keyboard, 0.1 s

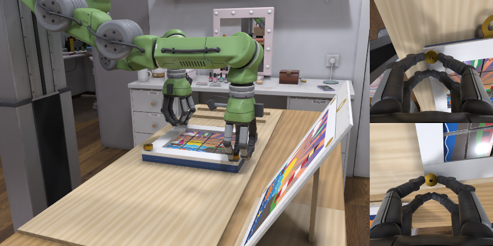R 130 342 848, 0 100 0, 45 0 89, 19, tips 18 -18 146, 18 18 147, -18 5 142, -18 -6 142. L -32 343 1154, 0 100 0, 85 0 -52, 19, tips 19 17 146, 18 -18 146, -18 -6 142, -18 5 142. Base. Camera 400, -1 29 96, 100 3 0

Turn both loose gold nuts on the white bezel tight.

R> a2 s3 e12 x15 L> a2 w3 e12 x15
